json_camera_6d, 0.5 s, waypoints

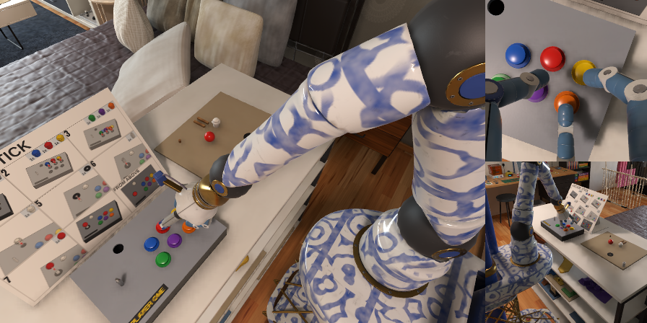R -148 127 645, -52 41 75, 66 -37 66, 41, tips 0 -28 146, 25 14 147, -25 14 146. Base. Camera 1505, 3 -62 -79
{"arm": {"position": [-0.148, 0.127, 0.645], "rotation": [-0.548, -0.833, 0.079, 0.656, -0.370, 0.658], "gripper": 0.041, "thumb": [0.000, -0.028, 0.146], "index": [0.025, 0.014, 0.147], "middle": [-0.025, 0.014, 0.146]}, "base": [0.000, 0.000, 0.000]}

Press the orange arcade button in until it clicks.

{"arm": {"position": [-0.148, 0.141, 0.661], "rotation": [-0.546, -0.834, 0.076, 0.655, -0.369, 0.659], "gripper": 0.042, "thumb": [0.000, -0.029, 0.146], "index": [0.024, 0.014, 0.146], "middle": [-0.025, 0.014, 0.146]}, "base": [0.000, 0.000, 0.000]}
